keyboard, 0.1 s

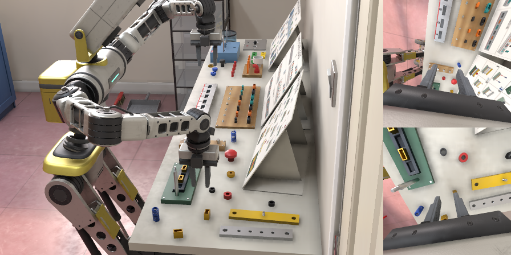R -20 883 1394, 0 100 3, 98 1 -20, 31. L 22 698 1926, 0 100 0, 99 0 -17, 47. Base. Camera 986, -2 45 89, 100 5 0

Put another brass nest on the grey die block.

R> d2 f9 s7
